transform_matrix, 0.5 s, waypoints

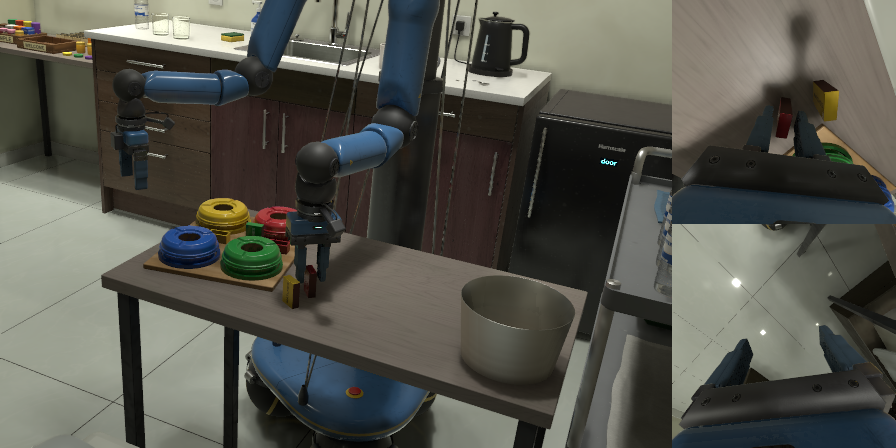R 539 -214 67, 0 0 -100, 0 100 0, 94. L 397 373 43, 0 0 -100, 96 -29 0, 31. Base. Camera 1059 1383 653, -53 -75 -38, -83 55 7
right matrix: -1.000 0.000 0.000 0.539 0.000 1.000 0.000 -0.214 0.000 0.000 -1.000 0.067; gripper: 0.094
left matrix: 0.291 0.957 -0.003 0.397 0.957 -0.291 -0.002 0.373 -0.003 -0.002 -1.000 0.043; gripper: 0.031
base: 0.000 0.000 0.000

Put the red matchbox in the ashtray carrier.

left matrix: 0.291 0.957 0.000 0.397 0.957 -0.291 -0.001 0.373 -0.001 0.000 -1.000 0.042; gripper: 0.012
